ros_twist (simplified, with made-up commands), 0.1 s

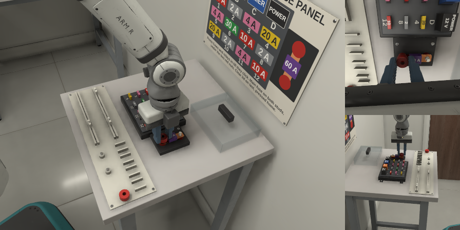R 494 -267 43, 0 0 -100, 97 -25 0, 22. Camera 153 -598 626, 51 46 -73, 70 -71 5

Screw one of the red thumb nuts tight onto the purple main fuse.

twist: {linear: {x: 0.000, y: 0.000, z: 0.000}, angular: {x: 0.00, y: 0.00, z: -2.18}}
gripper: {position: 0.011}
